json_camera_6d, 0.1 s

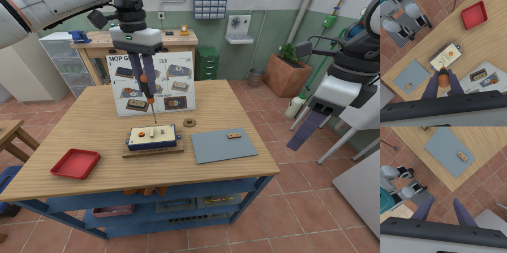R 282 27 375, 0 71 70, 72 -49 49, 64. L -138 -124 475, 0 72 70, -91 -29 30, 29. Camera 1371, 0 -71 -70
{"right": {"position": [0.282, 0.027, 0.375], "rotation": [-0.693, -0.504, 0.516, 0.721, -0.487, 0.493], "gripper": 0.064}, "left": {"position": [-0.138, -0.124, 0.475], "rotation": [-0.421, 0.634, -0.649, -0.907, -0.292, 0.303], "gripper": 0.029}}

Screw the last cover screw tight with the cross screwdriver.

{"right": {"position": [0.282, 0.027, 0.375], "rotation": [-0.692, -0.505, 0.516, 0.722, -0.486, 0.493], "gripper": 0.064}, "left": {"position": [-0.112, -0.134, 0.485], "rotation": [0.012, 0.702, -0.712, -1.000, 0.010, -0.006], "gripper": 0.000}}
